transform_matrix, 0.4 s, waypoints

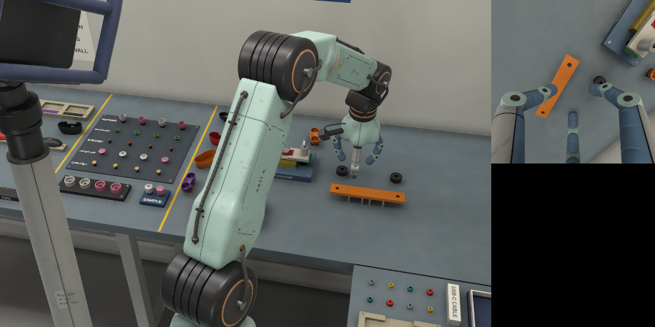R 388 -368 99, 6 -1 -100, 94 -33 6, 56, tips 0 -36 146, 31 18 146, -31 18 147. Base. Camera -628 -8 1002, 76 -7 -65, -12 -99 -2
matrix: 0.332 0.942 0.057 0.388 0.943 -0.331 -0.010 -0.368 0.009 0.057 -0.998 0.099; gripper: 0.056; thumb: 0.000 -0.036 0.146; index: 0.031 0.018 0.146; middle: -0.031 0.018 0.147
base: 0.000 0.000 0.000

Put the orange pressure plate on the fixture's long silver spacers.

matrix: 0.331 0.941 0.067 0.359 0.943 -0.331 -0.018 -0.396 0.005 0.069 -0.998 0.069
